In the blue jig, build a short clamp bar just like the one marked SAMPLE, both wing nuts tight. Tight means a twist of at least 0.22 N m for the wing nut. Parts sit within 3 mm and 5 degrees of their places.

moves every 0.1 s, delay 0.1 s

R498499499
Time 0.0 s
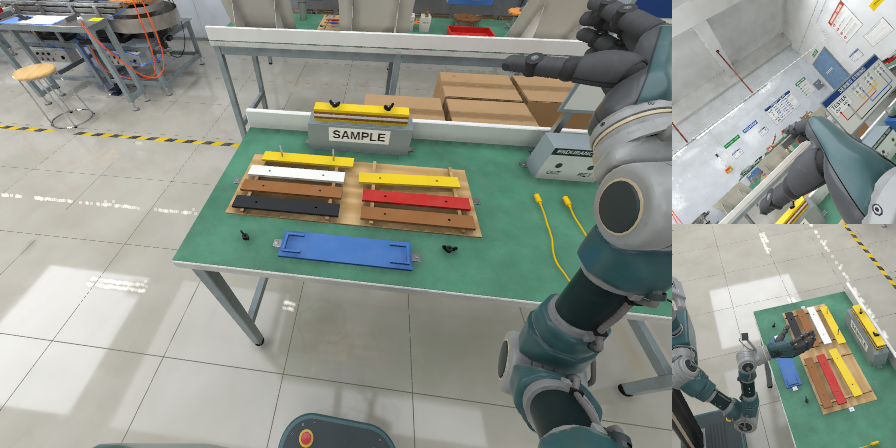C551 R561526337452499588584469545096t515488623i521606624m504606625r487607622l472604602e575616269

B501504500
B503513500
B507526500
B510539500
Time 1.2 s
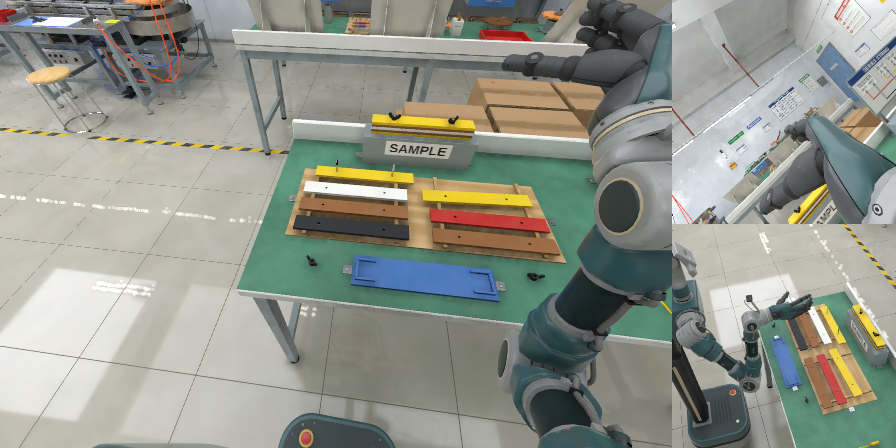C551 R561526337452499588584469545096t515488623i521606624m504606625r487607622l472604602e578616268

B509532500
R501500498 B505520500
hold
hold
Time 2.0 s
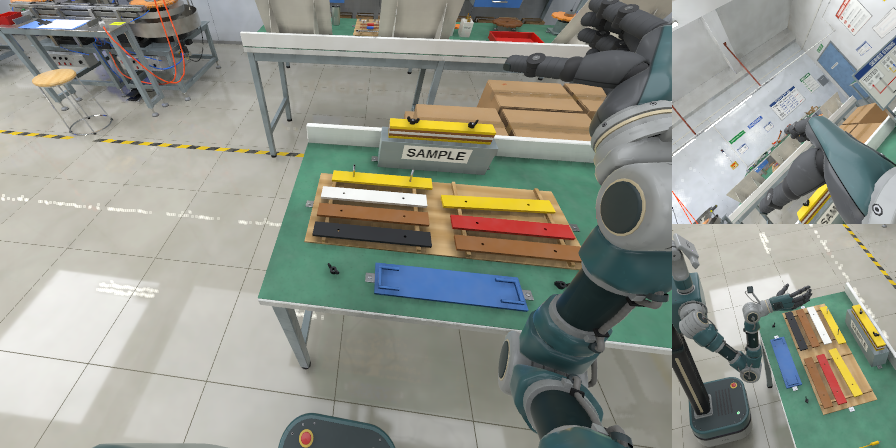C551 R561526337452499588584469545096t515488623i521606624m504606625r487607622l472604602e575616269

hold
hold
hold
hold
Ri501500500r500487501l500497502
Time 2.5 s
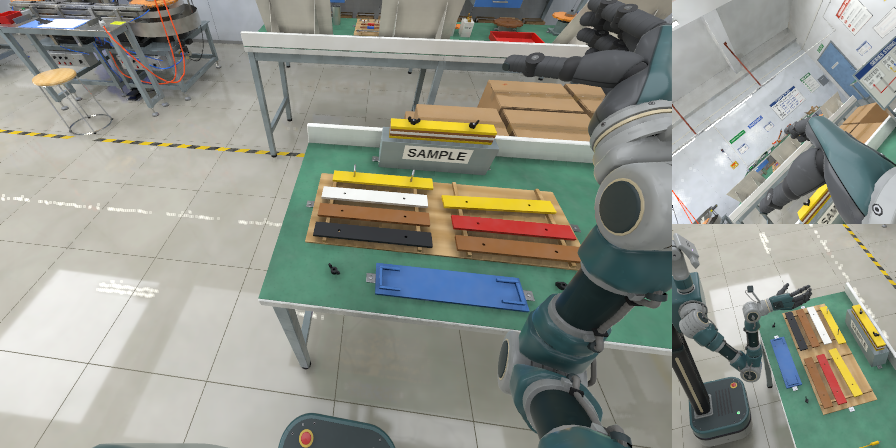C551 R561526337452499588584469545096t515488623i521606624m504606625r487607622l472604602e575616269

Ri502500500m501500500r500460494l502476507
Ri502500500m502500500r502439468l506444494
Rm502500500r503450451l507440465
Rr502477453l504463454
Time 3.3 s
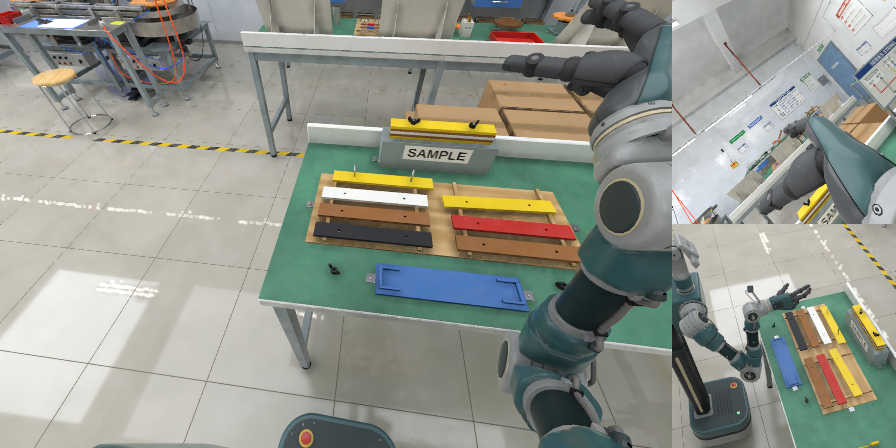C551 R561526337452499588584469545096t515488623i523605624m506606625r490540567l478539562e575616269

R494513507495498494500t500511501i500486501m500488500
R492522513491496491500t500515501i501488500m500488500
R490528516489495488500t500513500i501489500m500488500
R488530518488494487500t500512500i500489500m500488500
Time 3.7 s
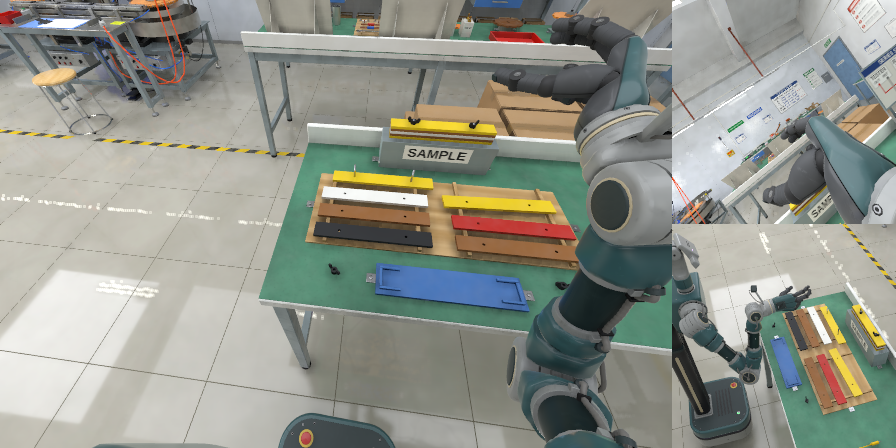C551 R559533341449511585579466551075t515502624i524590625m506594625r490540566l479539560e577616267

R488531519488494487500t500506500i500490500m500488500
R488531519487495486500t500506500i500496500m500495500
R488531519487495486500t500504500i500498500m500495500
R488530519487494486500t500504500
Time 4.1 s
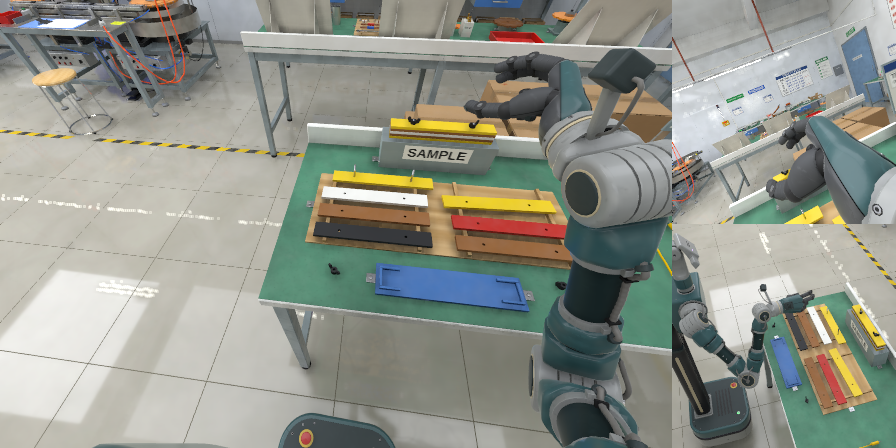C551 R555547349447536577567462564055t515511624i524580626m506582625r490540566l479539560e583614264

R487531519488494487500i500497500
R487531519488494487500t500499500i500499500
R487531519488495486500t500501500
R487530520487495486500i500501500
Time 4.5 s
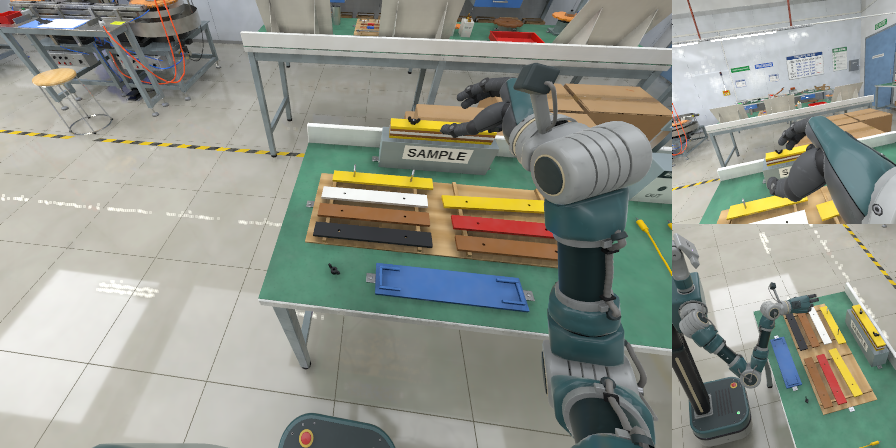C551 R550561357450558564554463576051t515513624i524578626m506579625r490540566l479539560e587610265

R486530521487494486500
R486530521488494487500
R486530521488495487500
R485529522488495486500
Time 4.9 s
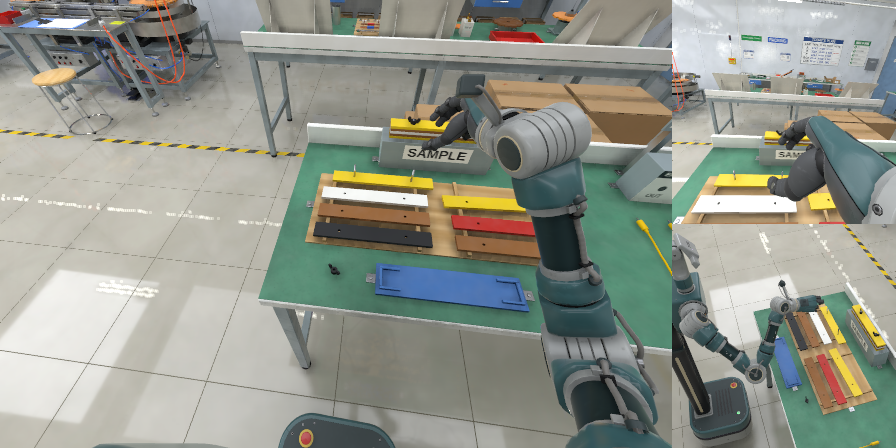C551 R545575366459577548541469586050t515514624i524579626m506579625r490540566l479539560e587605271

R485529523488494486500
R484529523488494486500
R484529523487495487500
R484528524488495487500
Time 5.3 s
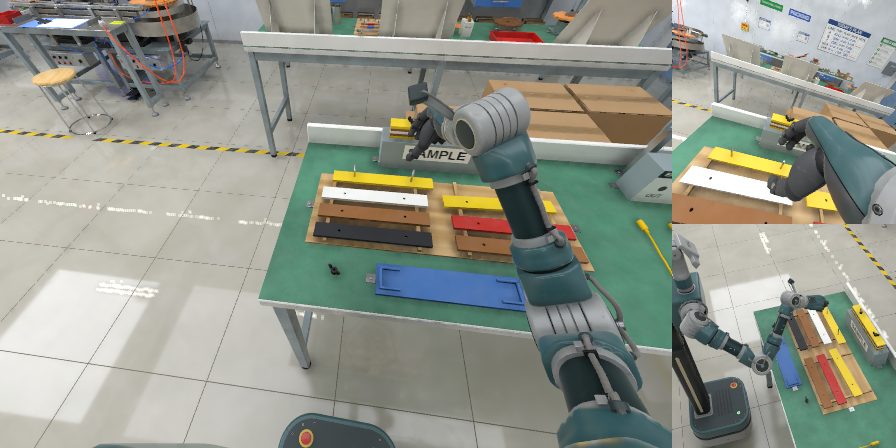C551 R540588375472591530528478593050t515514624i524579626m506579625r490540566l479539560e583600280

R484528525488495486500
R483528525488494486500
R483527524488494487500
R485524521490495488500
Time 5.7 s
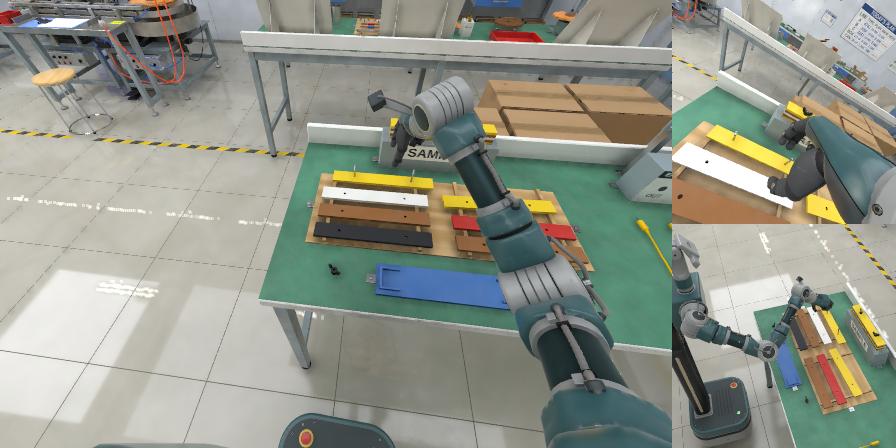C551 R534600385489599510518492598050t515514624i524579626m506579625r490540566l479539560e574593290

R488519517492497490500
R493512510496498494500
R497504503
R499500499
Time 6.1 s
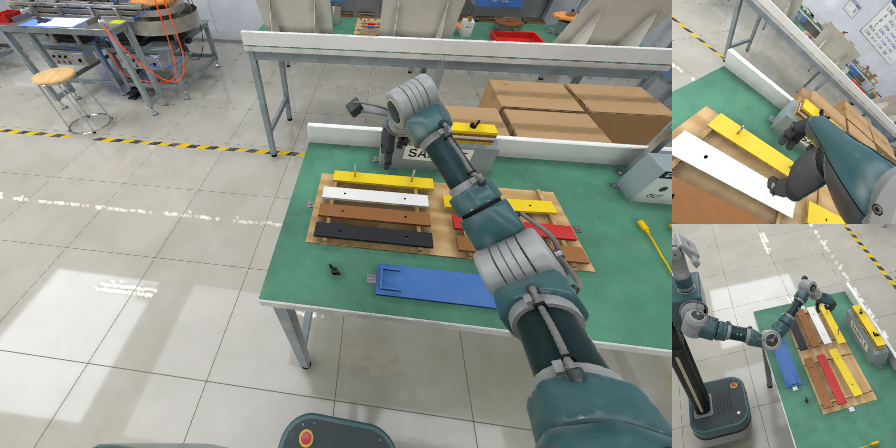C551 R531608390500600500513500599050t515514624i524579626m506579625r490540566l479539560e565588297

R499499499500500500500
hold
R498499499
hold
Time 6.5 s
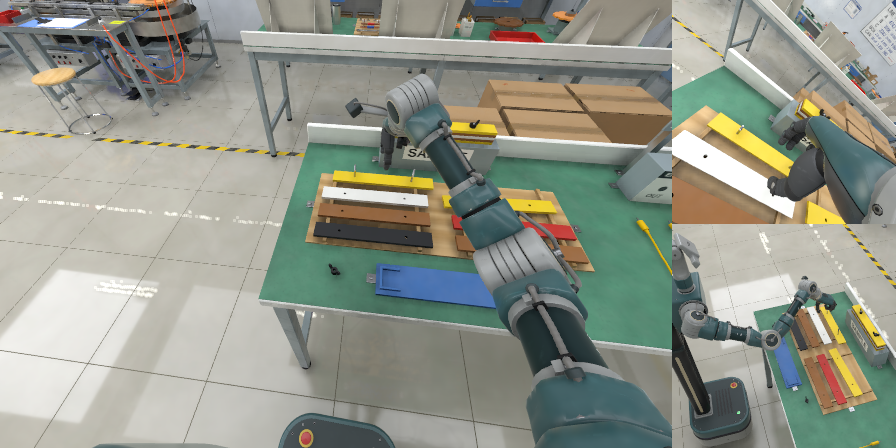C551 R531608390500600500512500599050t515514624i524579626m506579625r490540566l479539560e565587297

R500504503
R501511509
R502521517500501500500
R504529524
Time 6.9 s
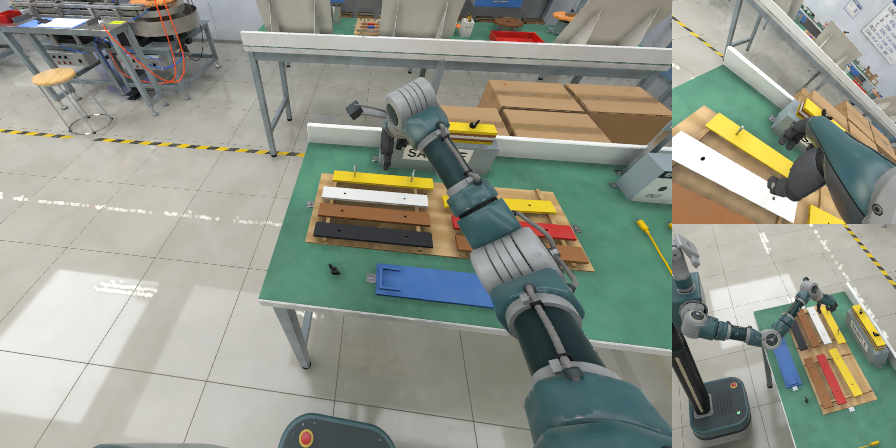C551 R532611393500600500513500599050t515514624i524579626m506579625r490540566l479539560e564587298

R505536526
R505540523
R503539515501501499500
R500535506
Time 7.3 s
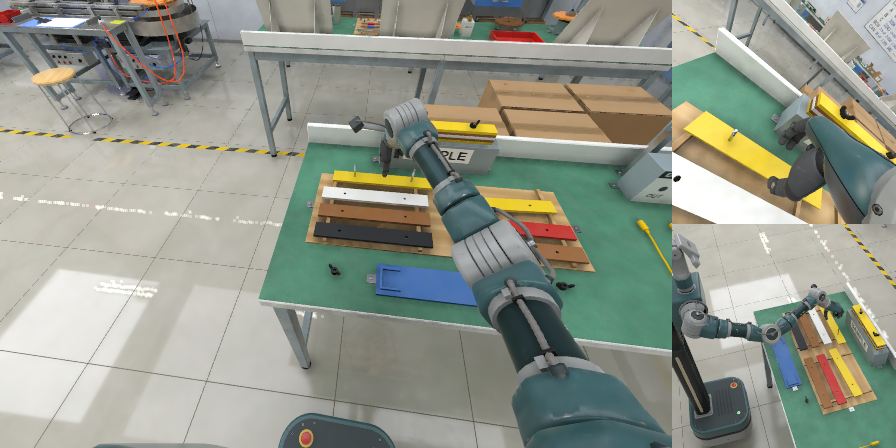C551 R534626403500600499513501599050t515514624i524579626m506579625r490540566l479539560e557586300

R499528501
R499521499501500500500
R500512499
hold
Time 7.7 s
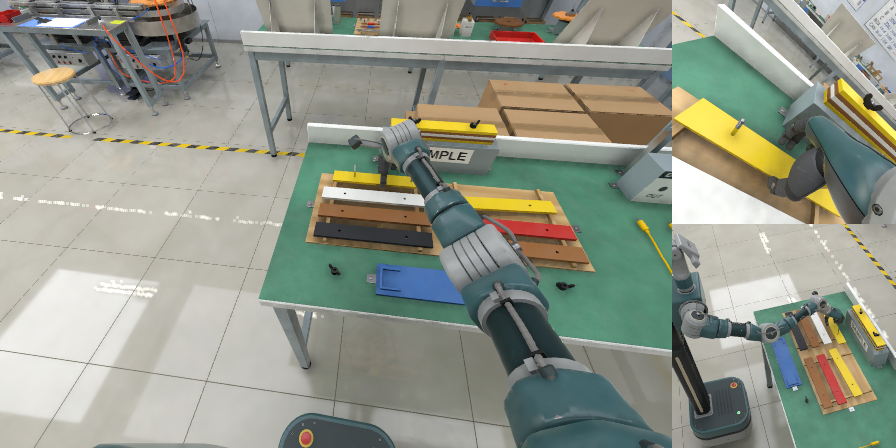C551 R534637404500600500514500599050t515514624i524579626m506579625r490540566l479539560e553589300

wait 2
Rt500501500
R499499498
R498498498e502497501
Rt500502500
R499498498t500501500
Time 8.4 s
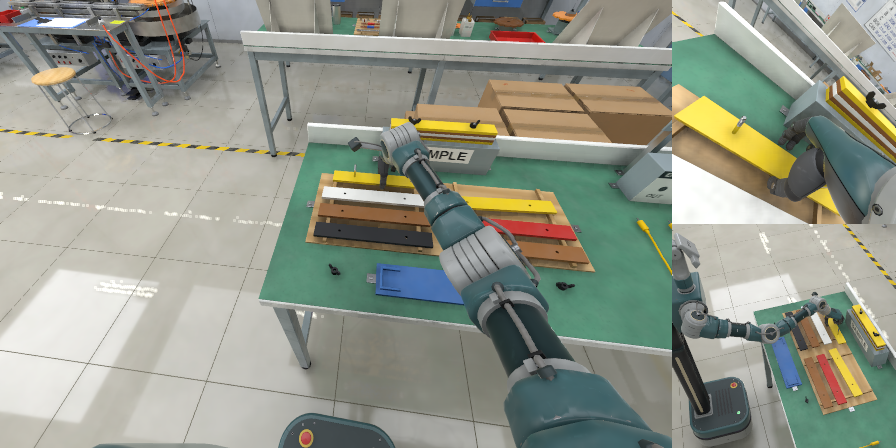C551 R534638404501600500514500599050t515514624i524579626m506579625r490540566l479539560e554589299

hold
hold
Rt500504500i500496500m500496500
Rt500509500i500490500m500490500
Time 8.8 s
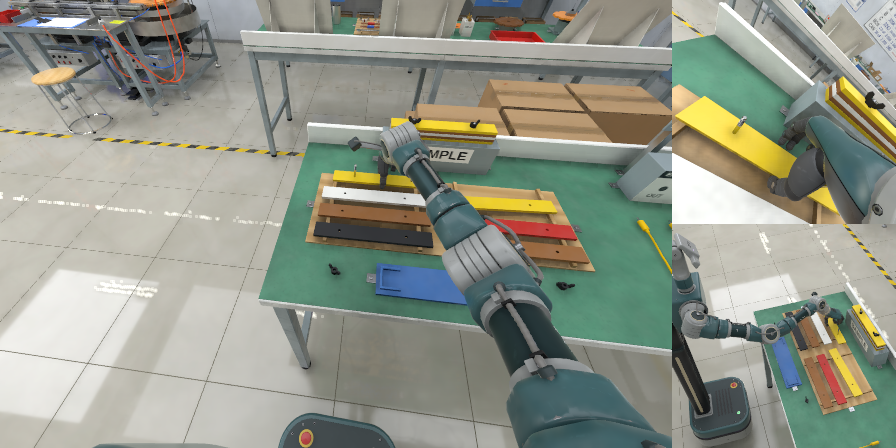C551 R534637404501600500514500599049t515515624i524579626m506579625r490540566l479539560e554589299

Ri500487500m500488500
Rt500502500i500499500m500500499
Rt501513497i499497498m500497497r500500498l500500498
Rt502525494i498492497m500493496r500500497
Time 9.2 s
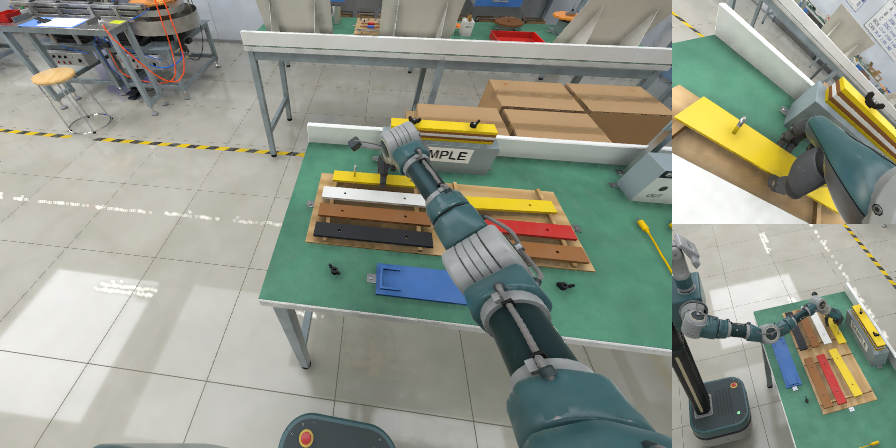C551 R534637404501600500514500599041t515517625i524573626m506573625r490540566l479539560e554589299

R499497499t502528492i498488497m500489496r500500497l501500497
R500488497t502526493i499487497m500488497r500500497
R502481490t502527492i499484496m500485496r500500497l501501497
R508482474i499484497r500500497
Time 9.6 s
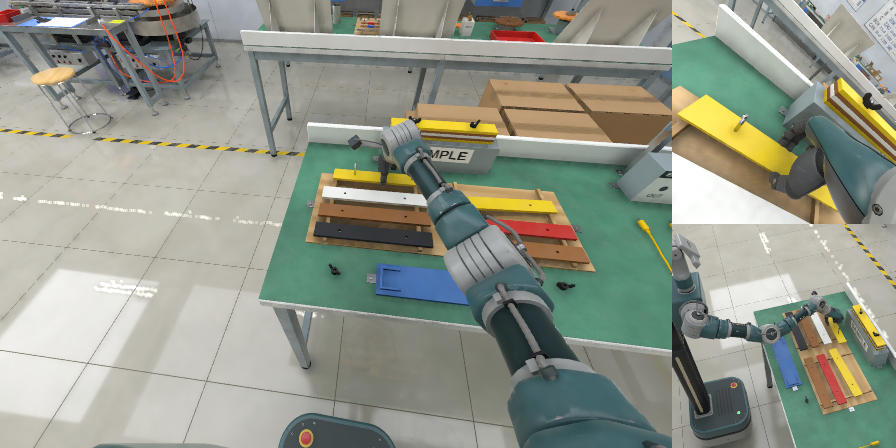C551 R534635403501600500514500599038t515521624i524574625m506574625r490540562l479539556e555589299

R513489459r500500497l500500498
R516495451m499486496r500501497l500500498
R516498449
R516500448t503528492r500501498l500501498
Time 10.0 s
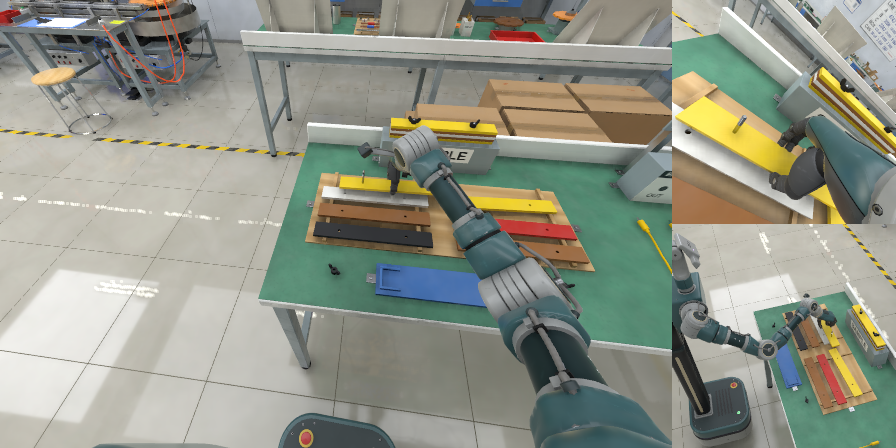C551 R540631387501600501514499599038t515520624i524573626m507573625r490540559l479540553e569597290

R516499448e536513465
R516499448
R517499448r500501499l500501499
R517500448
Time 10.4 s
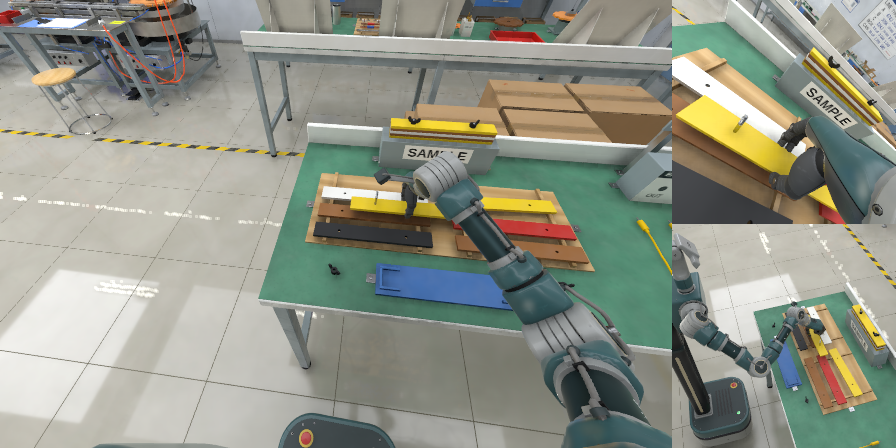C551 R546631366501600501514499599038t515520624i524573626m507573625r490541557l478541552e584604275

R517500448
R516499449r499501499
R517500449
R517501449
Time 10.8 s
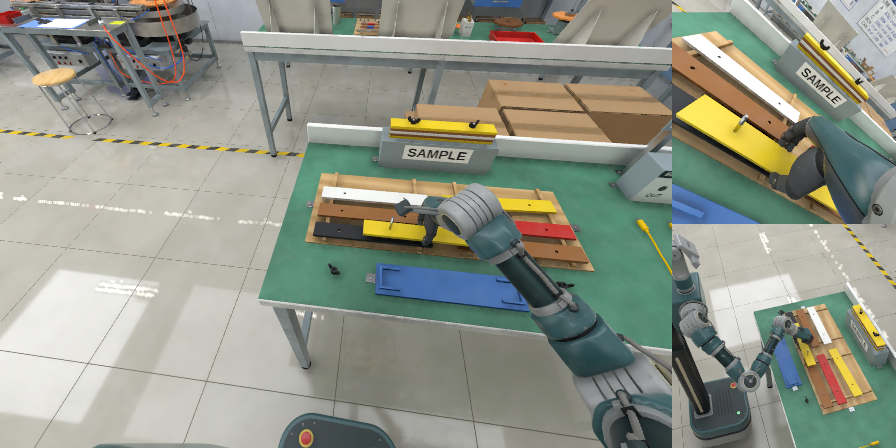C551 R554631345501600501514499599038t515520624i524573626m506573625r490542556l478542551e596606259

R517503449e530484453
R516505450
R514507456
R509511469
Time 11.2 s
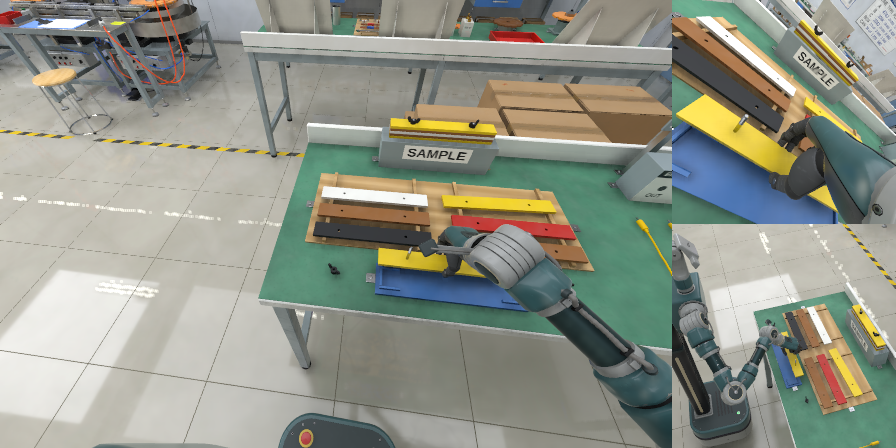C551 R561633325501600501514499599038t515520624i524573626m506573625r490542556l478542551e607600240

R505511482
hold
R500501498
Rt502525492i498486496m499487496r500501500
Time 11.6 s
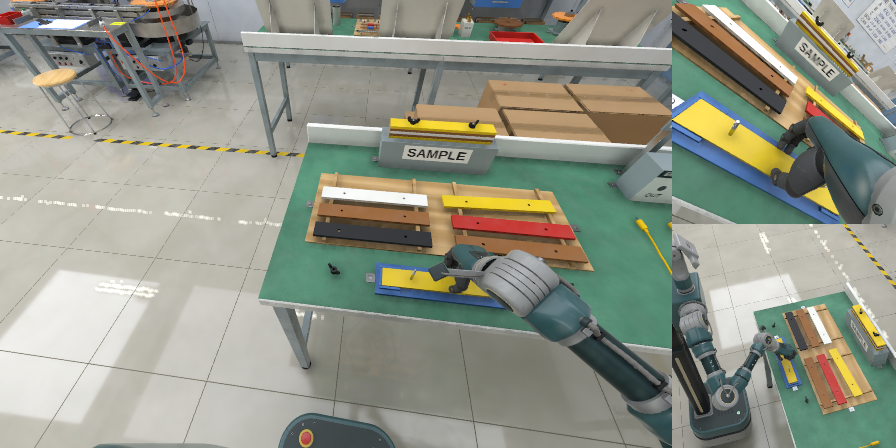C551 R563636319501600501514499599011t517537620i523563624m506564622r490542556l478542551e612596230

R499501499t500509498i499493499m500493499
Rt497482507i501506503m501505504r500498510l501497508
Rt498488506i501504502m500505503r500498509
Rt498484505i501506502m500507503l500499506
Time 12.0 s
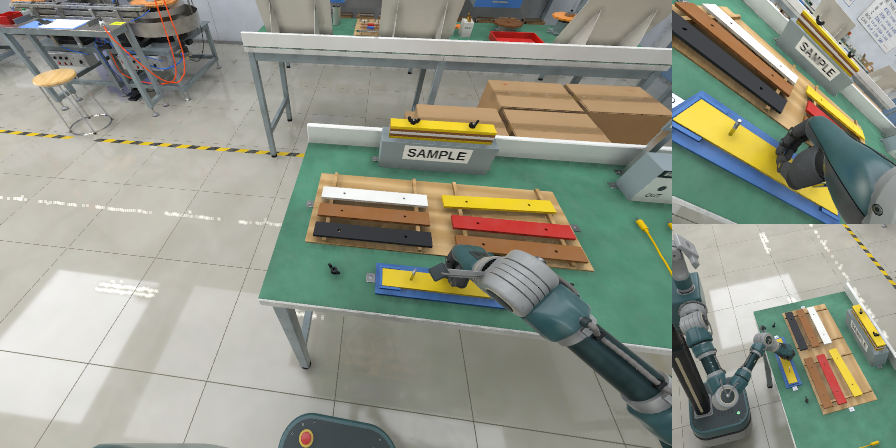C551 R563636319501600500513500599005t516540621i523560624m506560623r490541561l479539555e612596230

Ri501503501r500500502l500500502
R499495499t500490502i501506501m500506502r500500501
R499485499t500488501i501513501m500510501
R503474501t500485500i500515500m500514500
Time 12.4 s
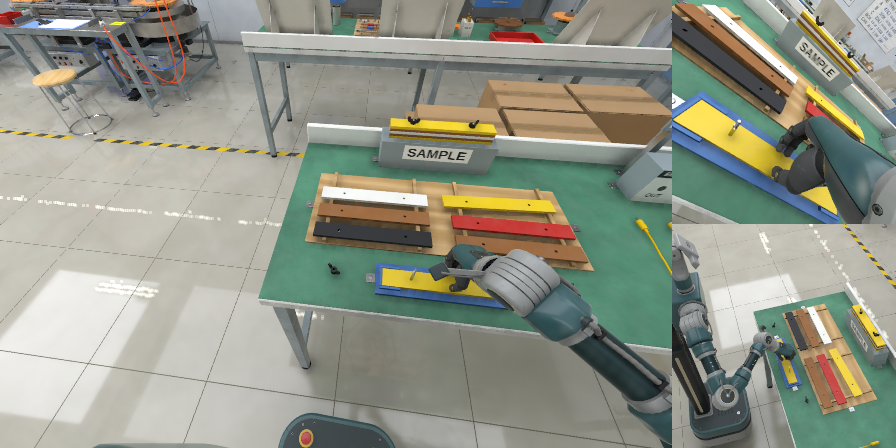C551 R563635319501600500514500599024t515527624i524567625m506567625r490541565l478539559e612596230

R511466505t500489500
R523469511i500505500
R536483518i500501500
R546497522
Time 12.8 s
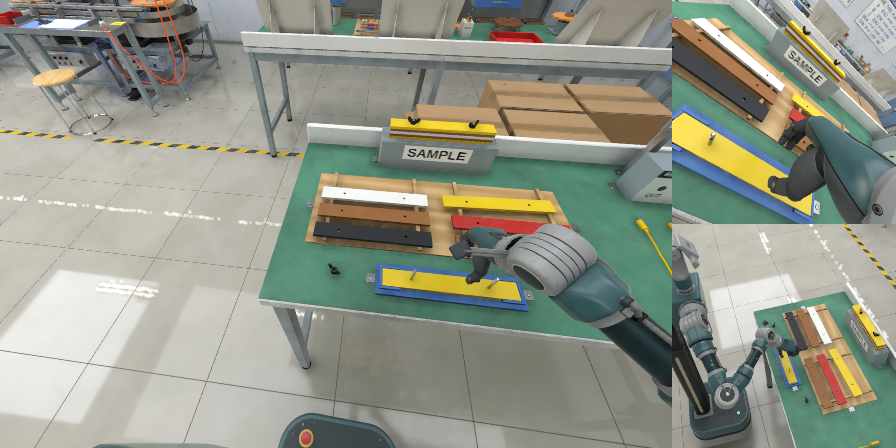C551 R570623322501600500513500599050t515515624i524580626m506579625r490541566l478539559e615590232

R549503523
R549504523
R548505523
R548505522
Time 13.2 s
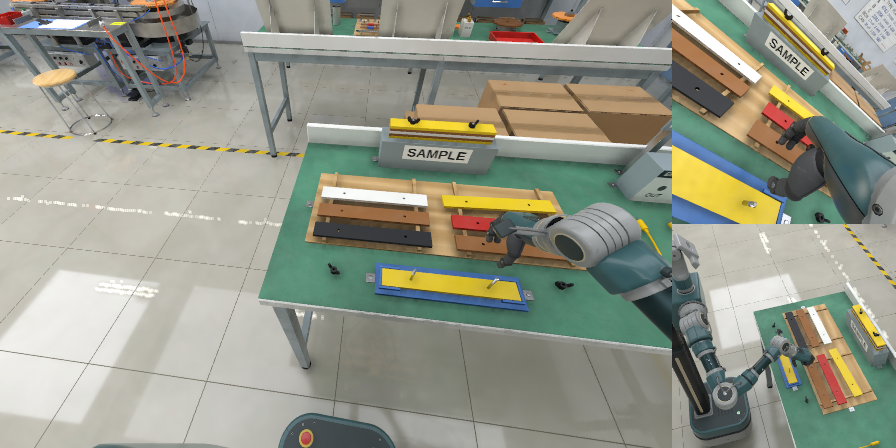C551 R590625332501600500513500599050t515514625i524579625m506579625r490541566l478539559e617585231

R546506521501499500500
R539507518
R526512512
R512511506
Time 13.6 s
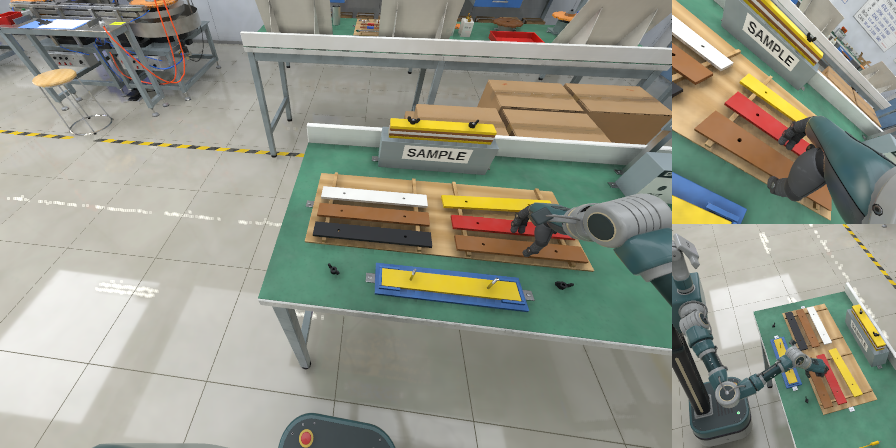C551 R608628340500600500512500599050t515514625i524579625m506579625r490541566l478539559e616585234

R504507502
hold
hold
hold
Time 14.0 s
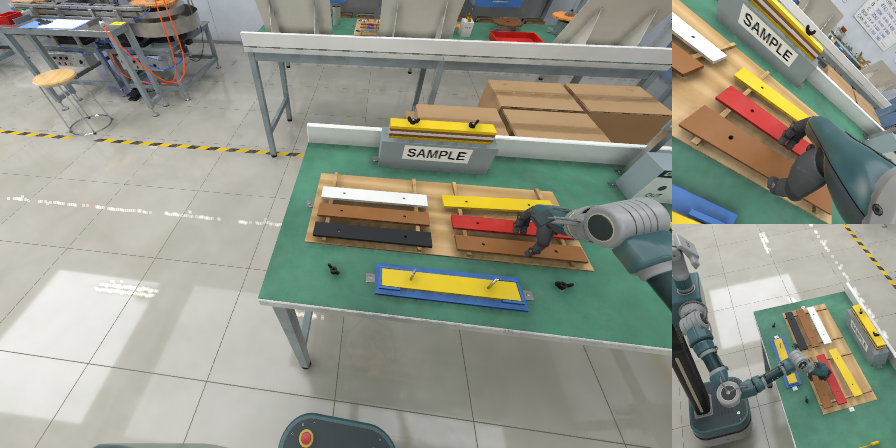C551 R610631341501600500512500599050t515514625i524579626m506579625r490541566l478539559e616587235

hold
hold
R498499500
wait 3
R499505498500500499500
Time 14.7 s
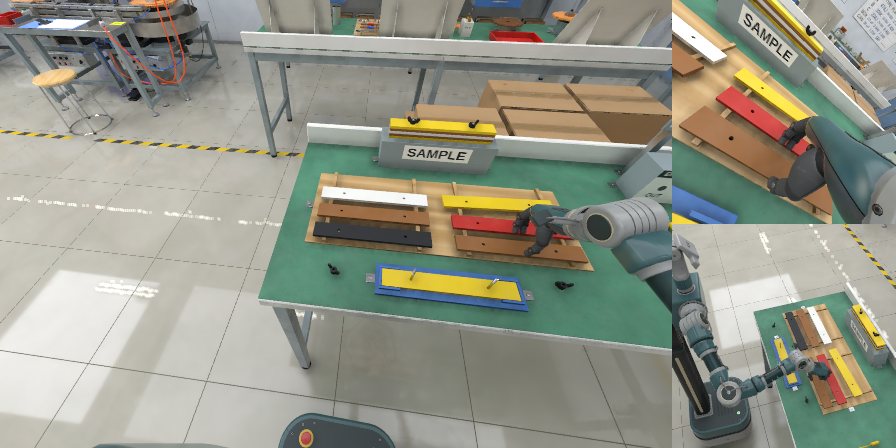C551 R610631341501600500513500599050t515514625i524579625m506579625r490541566l478539559e615587235

R499512498
R499515498
R499513499
R499508499
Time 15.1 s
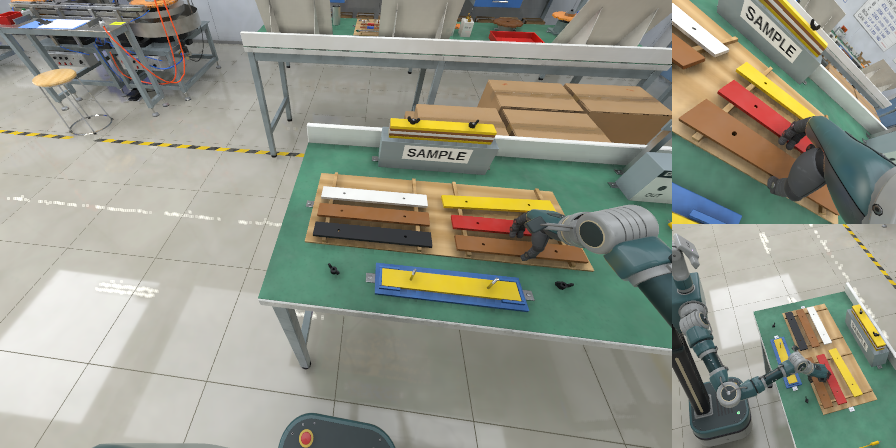C551 R610635341501600500512500599050t515514625i524579625m506579625r490541566l478539559e615588235

hold
hold
hold
Rt500506500i500494500m500495500
Rt500512500i500489500m500489500
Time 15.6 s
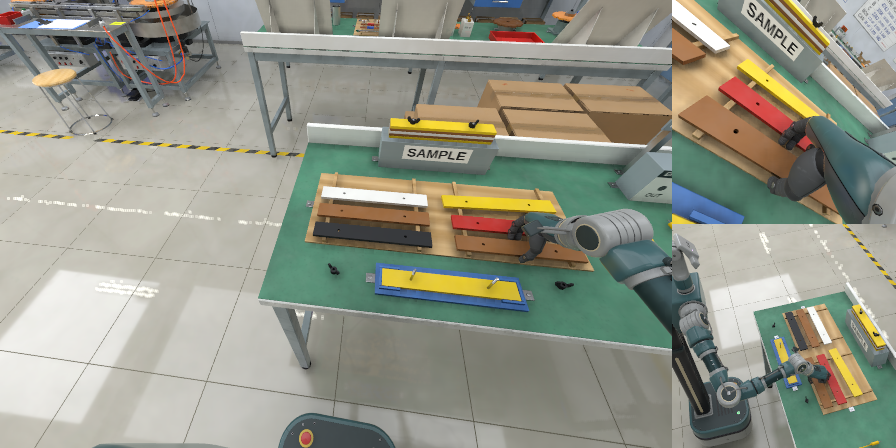C551 R610637341501600500512500599050t515514625i524579626m506579625r490541566l478539559e615589235

Rt500512500i500488500m500488500
Rt500504499i500498499m500499499
Rt501516496i499494498m500496497r500500498l500501498
Rt502527492i498490497m500491496r500500497l501500497
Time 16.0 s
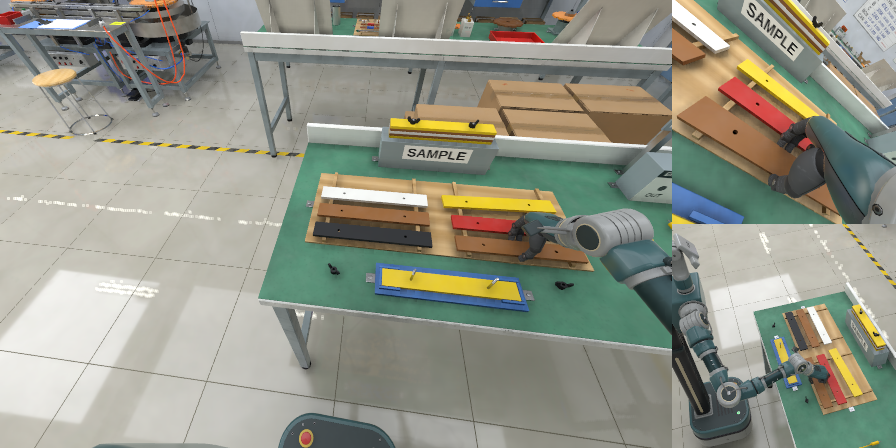C551 R610637341501600500512500599040t515518625i524573626m506574625r490541565l478539559e615589235

R498494499t503529492i498486497m500488496l501501497
R497485498t503528492i498484496m499486496r500500497l501501497
R489477494r500500497
R476474488l500500498
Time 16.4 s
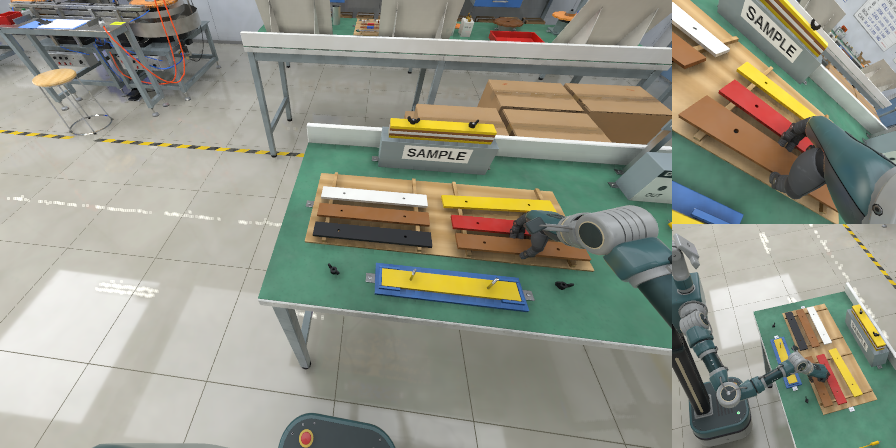C551 R609633340501600500513500599038t515521624i524574625m506574625r490541562l479540555e615588234

R464476483r500501497l500500498
R458478480
R455482478499500500500t503529492m500487496r500501497l500501498
R454486478
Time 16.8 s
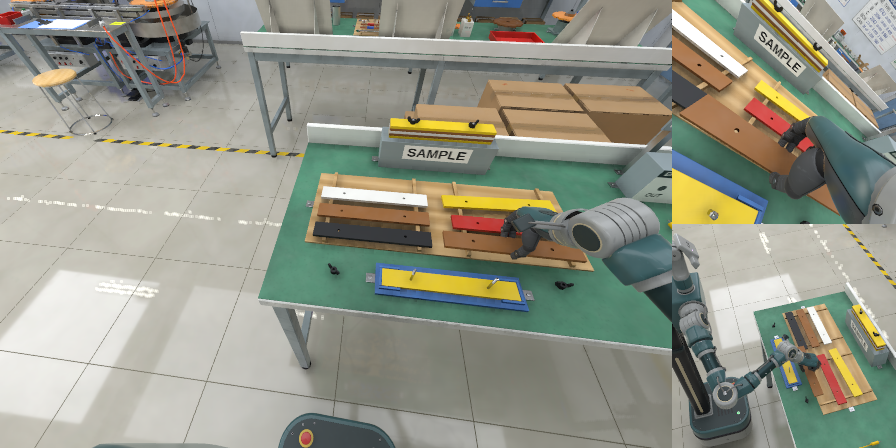C551 R595624334502600501513499599038t515520624i523573625m506573625r490542558l479540553e617585231

R452491477
R451495477r500501499l500501499
R452498478
R455499479
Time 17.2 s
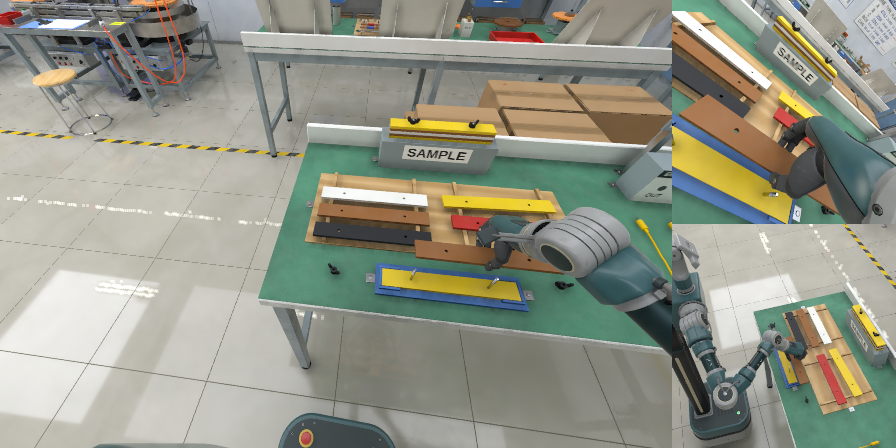C551 R576621325502600500513500599038t515520624i523573625m506573625r490542557l478542551e616586231

R462502482
R474507487
R485508493
R493504497
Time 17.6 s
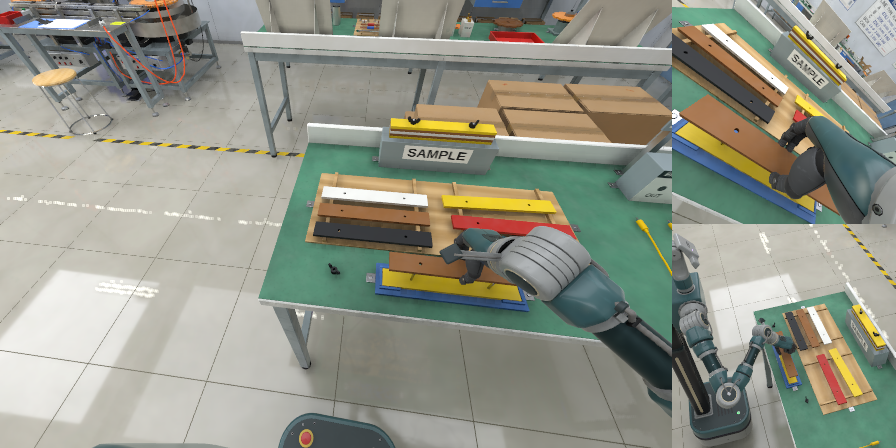C551 R563623318501600500513500599038t515520624i523573625m506573625r490543556l478542551e614592234

hold
hold
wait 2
R500500499
hold
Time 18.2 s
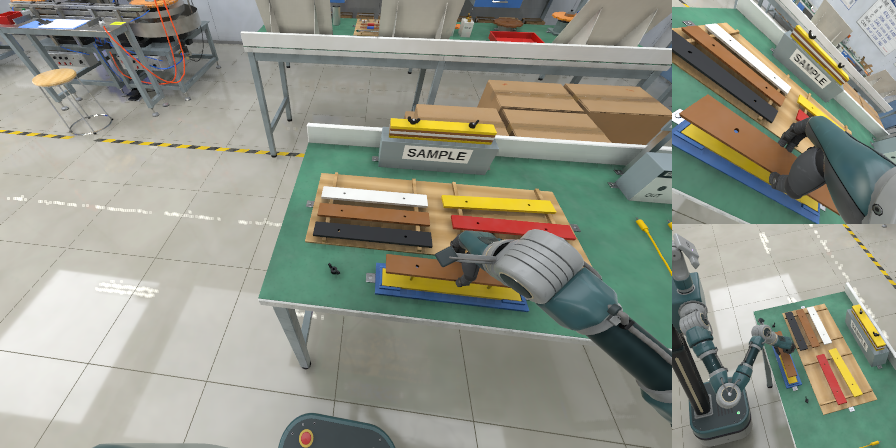C551 R562624318501600500513500599038t515520624i523573625m506573625r490543556l478542551e613593234

hold
Rt502529492i499485497r500501499
hold
hold
R498501500
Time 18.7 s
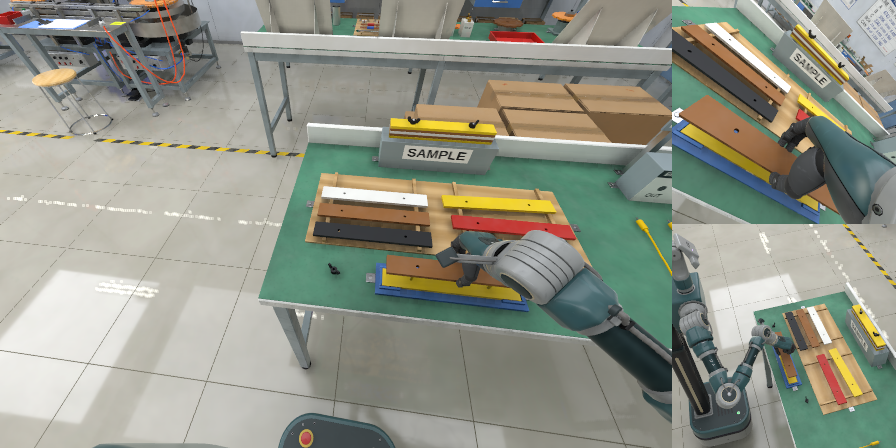C551 R562624318501600500513500599038t515520624i524573625m506574625r490543556l478542551e613593233

R497503501500499500500
R497504501497499500500
R497504501496500500500
R499502500502500500500
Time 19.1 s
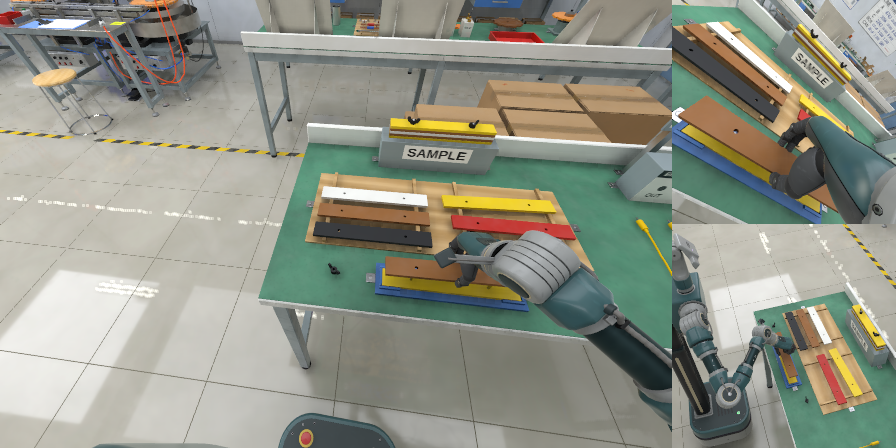C551 R562625318501600498512502599038t515520624i524573625m506574625r490543556l478542551e612594234

R500501498508500499500
R500501497505500499500
R498502499499500500500
R498502501497500500500
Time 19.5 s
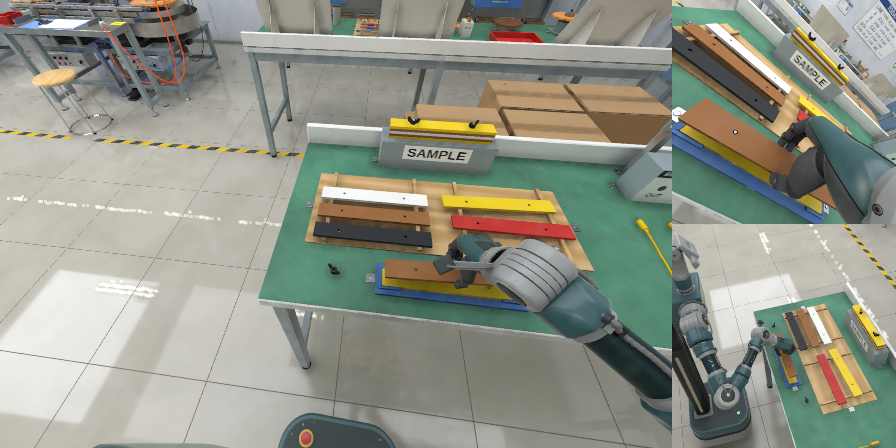C551 R562626318502600503512497599038t515520624i524573625m506574625r490543556l478542551e613594232

R498500500498500500500
R499499499
hold
hold
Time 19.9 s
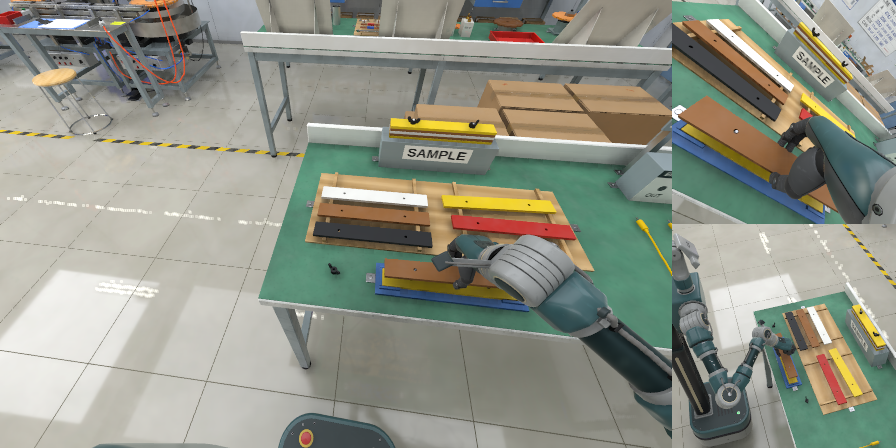C551 R562627318502600500512500599038t515520624i524573625m506574625r490543556l478542551e612595233

R499504499500500501500e503496496
R500509498500500502500
R500509499498500502500
R499505500496500501500
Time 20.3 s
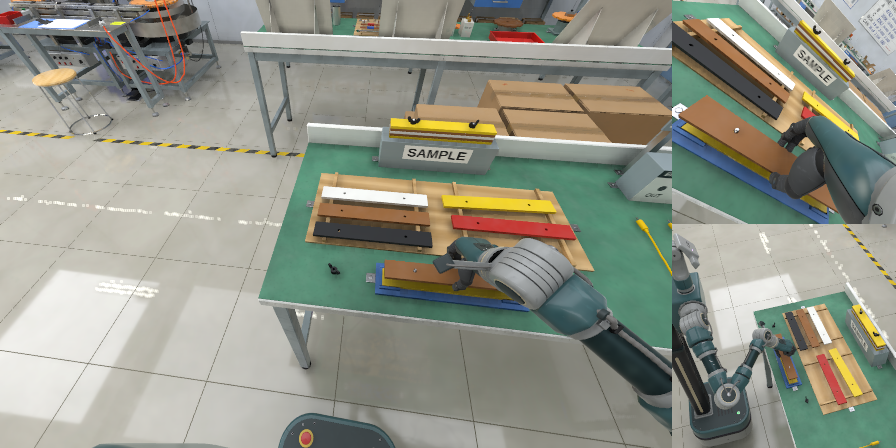C551 R562630318500600499512501599038t515520624i524573625m506574625r490543556l478542551e613594232

R499502499502500500500
R500502498508500499500
R499509497505500499500
R498515499499500500500
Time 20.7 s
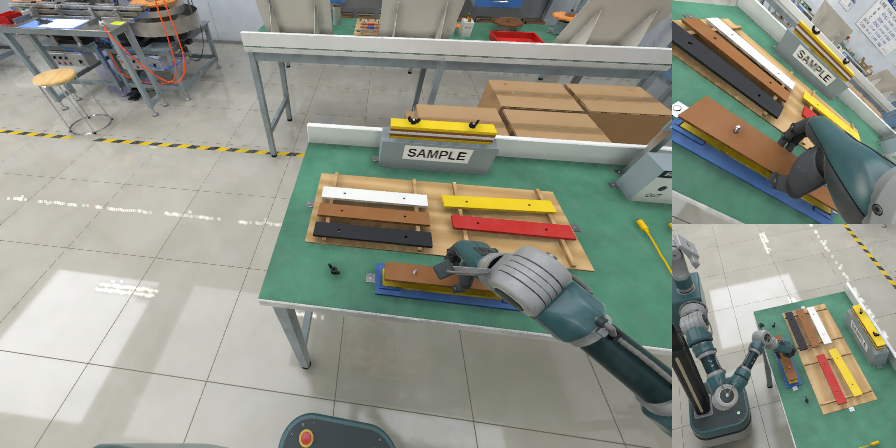C551 R562631318500600503512497599038t515520624i524573625m506574625r490543556l478542551e613594230

R498515501497500500500
R499509500498500500500
R499503499
hold
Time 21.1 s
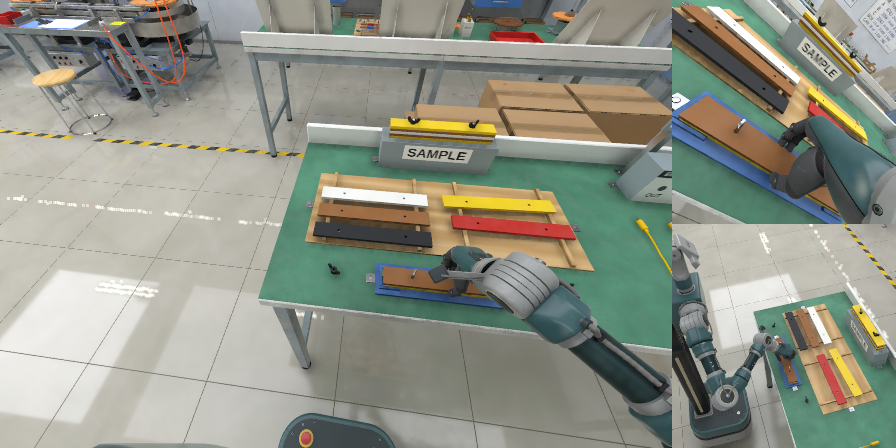C551 R562637318500600500512500599038t515520624i524573625m506574625r490543556l478542551e612596230

hold
Rt502522495i499488498m500490498
Rt500508499i500496500m500496500
Rt500499500i500501500m500501500
Rt500499500i500501500
Rt500499500i500502500m500502500
Rt500498500i500502500m500502500
Rt500495500i500505500m500505500r500499501l500499501
Ri500503500m500504500r500500503l500500503
